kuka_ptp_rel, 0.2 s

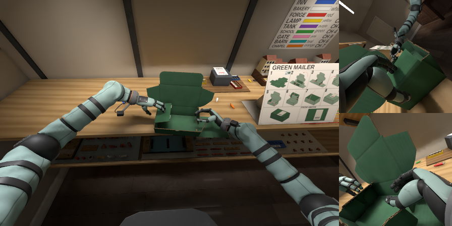R joints 21 43 -18 97 122 -32 18, 530 -164 924, 6 98 -20, 99 -4 10, 19, tips 13 24 104, 18 56 105, 4 56 105. L joints 63 38 -44 75 130 -70 -51, 558 35 936, 13 -39 -91, 12 92 -38, 62, tips 13 -2 104, 17 -77 105, 3 -77 105. Torso joints 237. Base. Head -3 39. Camera 147 -5 1362, 69 -4 -73, -5 -100 1

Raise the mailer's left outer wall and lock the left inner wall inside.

R: PTP_REL {A1 2.22, A2 5.22, A3 -4.56, A4 1.63, A5 -1.46, A6 2.62, A7 10.08}
R: GRIP(26.8)
R: SET_thumb({thumb_x -0.9, thumb_y -6.6, thumb_z 1.1})
R: SET_index({index_x 0.0, index_y 5.9, index_z 0.0})
R: SET_middle({middle_x -0.4, middle_y 5.7, middle_z 0.4})
L: PTP_REL {A1 -0.02, A2 0.03, A3 0.01, A4 0.05, A5 -0.01, A6 0.01, A7 0.01}
L: GRIP(61.5)
